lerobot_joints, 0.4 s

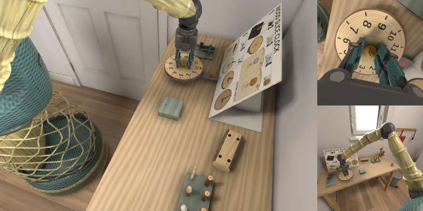R joints 138 15 23 97 146 52 146, 779 -156 67, 0 0 -100, 91 -42 0, 34. Torso joints 471. Base. Camera 497 -782 687, 15 57 -81, 96 -28 -3
{"j1.pos": 138.2, "j2.pos": 15.1, "j3.pos": 23.0, "j4.pos": 97.2, "j5.pos": 145.8, "j6.pos": 51.6, "j7.pos": 146.1, "grip.pos": 30, "t1.pos": 471.4, "forward.pos": 0.0, "left.pos": 0.0, "turn_left.pos": 0.0}

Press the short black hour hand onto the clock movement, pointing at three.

{"j1.pos": 139.3, "j2.pos": 14.7, "j3.pos": 23.8, "j4.pos": 95.3, "j5.pos": 147.3, "j6.pos": 54.6, "j7.pos": 146.7, "grip.pos": 31, "t1.pos": 471.3, "forward.pos": 0.0, "left.pos": 0.0, "turn_left.pos": 0.0}
